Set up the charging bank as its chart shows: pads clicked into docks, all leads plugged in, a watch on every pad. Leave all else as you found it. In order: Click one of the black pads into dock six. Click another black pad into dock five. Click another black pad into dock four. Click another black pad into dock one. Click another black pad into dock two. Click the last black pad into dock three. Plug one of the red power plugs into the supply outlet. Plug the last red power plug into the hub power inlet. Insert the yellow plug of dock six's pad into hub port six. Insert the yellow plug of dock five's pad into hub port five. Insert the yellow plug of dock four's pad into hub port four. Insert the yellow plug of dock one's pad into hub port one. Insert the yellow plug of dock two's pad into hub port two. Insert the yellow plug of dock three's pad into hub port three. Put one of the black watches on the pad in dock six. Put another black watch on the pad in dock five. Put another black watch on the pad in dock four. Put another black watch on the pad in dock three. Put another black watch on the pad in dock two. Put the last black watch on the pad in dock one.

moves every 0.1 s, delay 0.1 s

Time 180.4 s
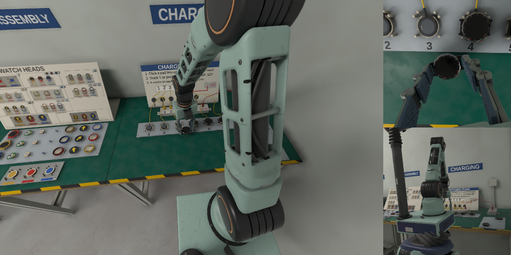C553 R492648359501600499594499534055e517513306

R483502531501514501500
R490501523501509501500
R496501513501505501500
hold
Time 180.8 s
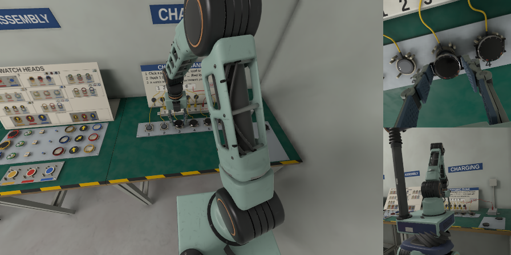C553 R483649371500600499599500512055e511520314

hold
hold
R500505500
R500510500
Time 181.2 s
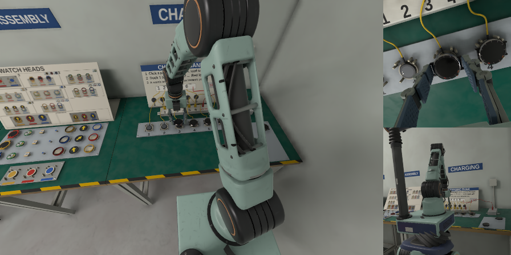C553 R483649372500600500599500511055e511520314

R500511500
R500509500
R500505500
hold
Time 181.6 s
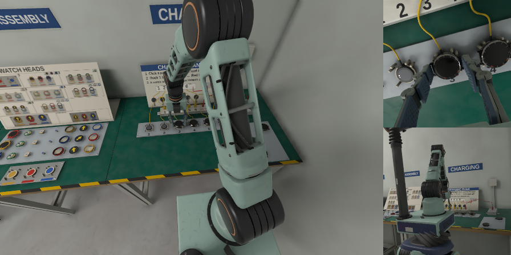C553 R483653373500600500599500511055e510522316

hold
R500501500500500500512
hold
hold
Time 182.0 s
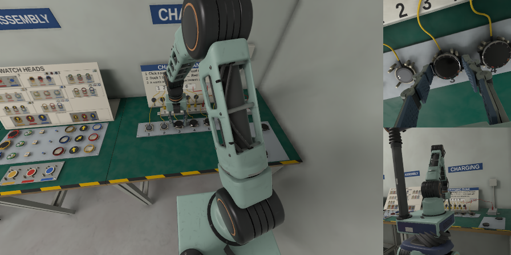C553 R483654373500600500599500511059e510522316

hold
hold
hold
R500486498
R502473494500499500506
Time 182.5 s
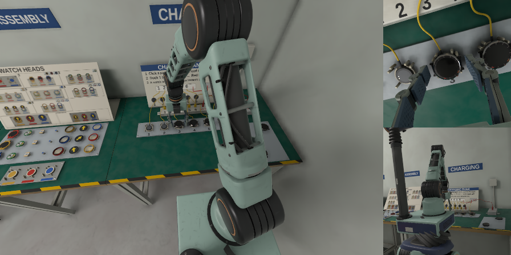C553 R483653372500600500599500511068e510522316

R508476480500492500500
R515488466500485500500
R523499458500480500500
R528504457500478500500
